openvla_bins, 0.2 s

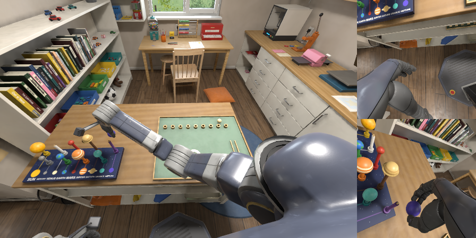R -331 67 653, 0 67 74, -70 -53 48, 29, tips 15 24 124, 24 68 125, 6 68 125, -10 42 58, -21 41 53. L -261 423 417, 31 88 35, 50 16 -85, 96, tips 15 12 123, 21 -106 124, 4 -106 125, -13 -107 122, -28 -104 102. Base. Head -26 48. Camera 729, 0 -67 -74

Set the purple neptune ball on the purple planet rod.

109 131 121 128 121 121 40 128 128 128 128 128 128 128 128 128 128 128 128 128 128 128 128 128 128 128 128 128 255 128 128 128 128 128 128 128 128 128 128 128 128 128 128 128 128 128 128 128 128
